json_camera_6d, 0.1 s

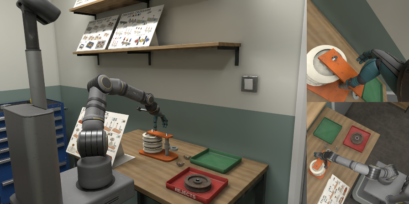R 39 149 1403, 7 98 18, 68 -18 71, 63, tips 13 1 105, 18 77 105, 3 77 105. Base. Camera 574, -2 -98 -18
{"arm": {"position": [0.039, 0.149, 1.403], "rotation": [-0.732, -0.076, 0.677, 0.678, -0.180, 0.713], "gripper": 0.063, "thumb": [0.013, 0.001, 0.105], "index": [0.018, 0.077, 0.105], "middle": [0.003, 0.077, 0.105]}, "base": [0.000, 0.000, 0.000]}

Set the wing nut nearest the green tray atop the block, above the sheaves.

{"arm": {"position": [0.087, 0.125, 1.376], "rotation": [-0.786, -0.072, 0.613, 0.615, -0.180, 0.768], "gripper": 0.063, "thumb": [0.012, 0.001, 0.105], "index": [0.018, 0.077, 0.105], "middle": [0.003, 0.077, 0.106]}, "base": [0.000, 0.000, 0.000]}
